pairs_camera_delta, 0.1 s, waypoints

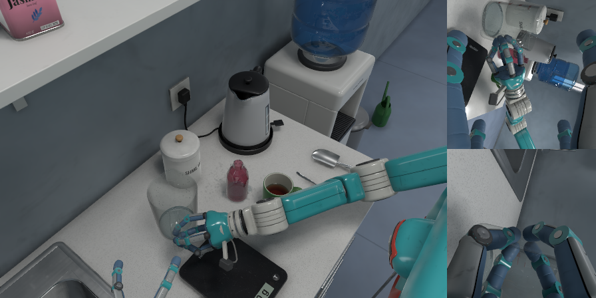R -101 204 854, -94 27 20, -29 -96 -5, 10, tips 0 -10 121, 11 0 122, 0 13 123, -12 0 123. L -123 244 660, 10 -43 90, -81 -56 -18, 126, tips 0 73 123, 72 0 123, 0 -72 123, -73 0 123. Camera 877, 0 -68 -73

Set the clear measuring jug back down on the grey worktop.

R: position x=+0 y=+11 z=+11 rotation rx=+0.4 ry=-0.1 rz=+0.0 grip=-10 thumb thumb_x=-2 thumb_y=+23 thumb_z=-16 index index_x=-23 index_y=-9 index_z=-16 middle middle_x=-6 middle_y=-26 middle_z=-18 ring ring_x=+30 ring_y=-8 ring_z=-23 | L: position x=+0 y=+0 z=+0 thumb thumb_x=+0 thumb_y=+1 thumb_z=+0 index index_x=-1 index_y=+0 index_z=+1 middle middle_x=+0 middle_y=-1 middle_z=+0 ring ring_x=-1 ring_y=+0 ring_z=-1
